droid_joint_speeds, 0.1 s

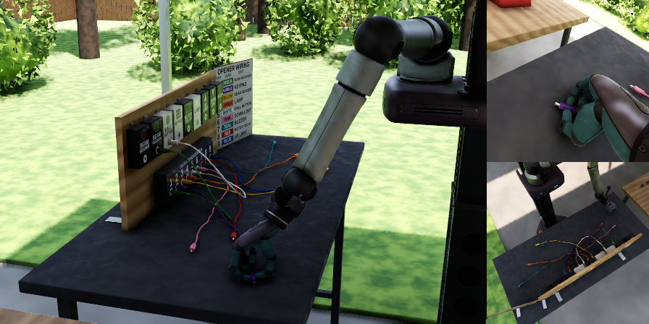R joints -73 85 -21 79 -1 -21 64, 383 511 -5, -12 32 -94, 93 37 0, 0, tips 18 35 105, 19 56 107, 7 44 66, -10 40 59, -21 40 53. Torso joints 903. Base. Camera 82 1642 645, 26 -92 -31, -96 -27 0

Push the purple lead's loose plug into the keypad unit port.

[-0.07, -0.18, -0.02, 0.16, 0.19, 0.14, 0.07, 0.99, 0.000, 0.000, 0.000, 0.000, 0.000, 0.000, 0.000, 0.000, 0.000, 0.000, 0.000, 0.000, 0.000, 0.000, 0.000, 0.001, 0.000, 0.000, 0.00]
